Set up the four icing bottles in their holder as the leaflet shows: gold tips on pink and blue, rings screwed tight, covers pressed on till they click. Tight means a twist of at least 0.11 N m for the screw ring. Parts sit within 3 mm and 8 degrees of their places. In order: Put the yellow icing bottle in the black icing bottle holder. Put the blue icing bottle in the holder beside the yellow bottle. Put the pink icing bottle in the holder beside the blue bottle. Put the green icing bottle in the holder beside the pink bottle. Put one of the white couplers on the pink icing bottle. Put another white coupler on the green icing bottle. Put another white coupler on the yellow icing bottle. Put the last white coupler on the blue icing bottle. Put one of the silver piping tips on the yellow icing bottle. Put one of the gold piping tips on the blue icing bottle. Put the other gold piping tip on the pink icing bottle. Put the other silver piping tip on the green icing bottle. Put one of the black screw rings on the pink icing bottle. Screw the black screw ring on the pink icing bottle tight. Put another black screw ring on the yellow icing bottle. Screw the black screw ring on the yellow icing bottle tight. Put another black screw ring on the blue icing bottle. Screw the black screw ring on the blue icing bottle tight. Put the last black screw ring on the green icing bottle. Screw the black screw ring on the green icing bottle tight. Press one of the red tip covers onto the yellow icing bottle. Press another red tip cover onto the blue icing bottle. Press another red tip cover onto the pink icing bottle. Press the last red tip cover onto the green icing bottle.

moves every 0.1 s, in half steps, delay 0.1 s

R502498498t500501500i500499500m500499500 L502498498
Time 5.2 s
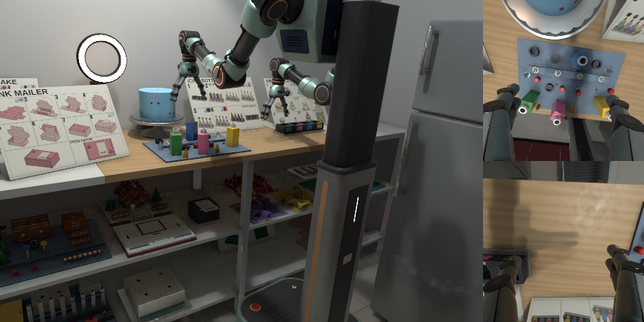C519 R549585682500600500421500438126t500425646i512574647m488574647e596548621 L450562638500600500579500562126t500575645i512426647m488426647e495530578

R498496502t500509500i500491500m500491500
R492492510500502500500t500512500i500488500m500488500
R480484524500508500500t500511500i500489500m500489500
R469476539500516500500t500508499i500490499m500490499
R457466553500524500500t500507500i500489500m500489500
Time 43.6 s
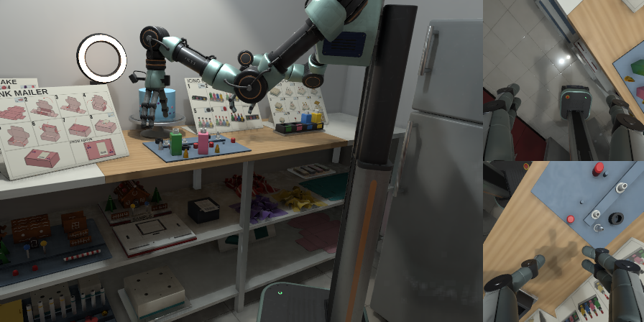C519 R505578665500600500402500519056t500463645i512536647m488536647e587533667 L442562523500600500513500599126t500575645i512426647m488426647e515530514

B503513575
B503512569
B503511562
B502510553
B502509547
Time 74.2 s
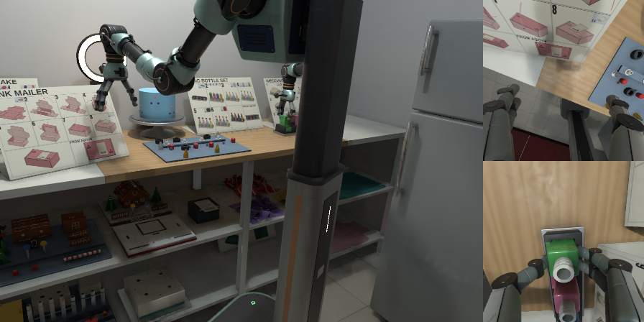C519 R566594719500600501447500585036t500473645i512526646m488526646e591515645 L396562571500600500559500581126t500575645i512426647m488426647e455530525

R501498496t500519494i500484495m500485496
Rt500507498i500494499m500495499
Rt500499500i500501500m500501500
Rt500498500i500502500m500502500
Rt500497500i500503500m500503500
R499496496t500496500i500504500m500504500
R499484496t500493500i500507500m500506500
R499468496i500505500
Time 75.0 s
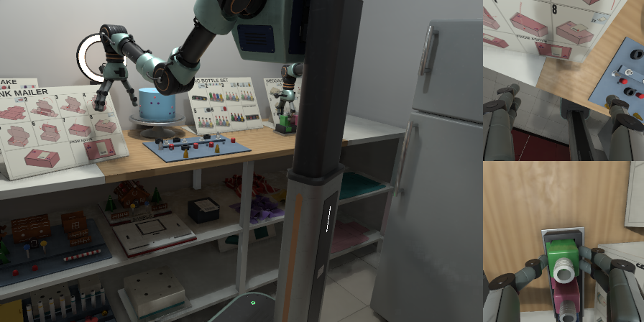C519 R566594719500600501447500585045t500469645i512530647m488531646e591515645 L396562571500600500559500581126t500575645i512426647m488426647e455530525

R497458493
R487456486t500499501
R464466470
R440480455
R419494438500496500500
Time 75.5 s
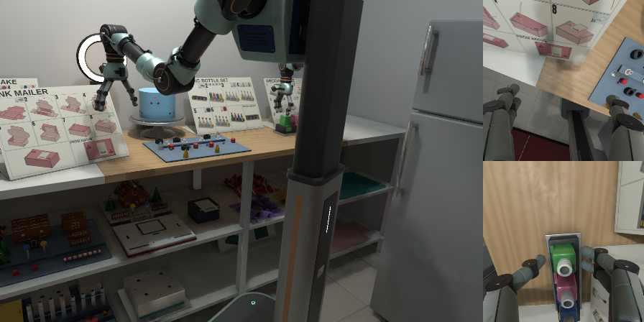C519 R561585715500600501447499585053t500464646i512534647m488535646e597511645 L396562571500600500559500581126t500575645i512426647m488426647e455530525

R402502427500492500500
R395508421500490502500
R397510420500488502500
R396510418500486502500
R399510420500484502500
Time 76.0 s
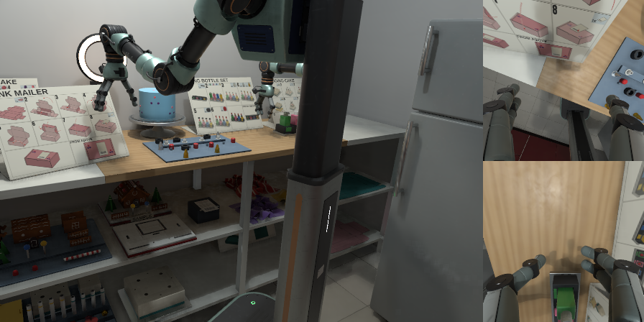C519 R534587696500600501440499580053t500464646i512534647m488535646e592522639 L396562571500600500559500581126t500575645i512426647m488426647e455530525

R397512420500484502500
R399514422500486502500
R397514420500486502500
R397516420502484500500
R399514422502484500500
